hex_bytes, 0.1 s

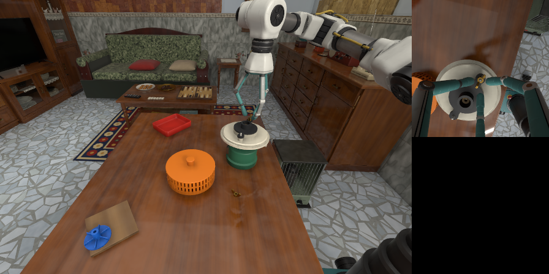R 161 298 589, 0 100 0, 93 0 -36, 27, tips 0 -20 199, 16 9 199, -18 10 199. Base. Camera 470, 0 56 83, 100 0 0

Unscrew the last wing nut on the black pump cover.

8068158157FF80165EE318008178007D57E68018137F6800800800800
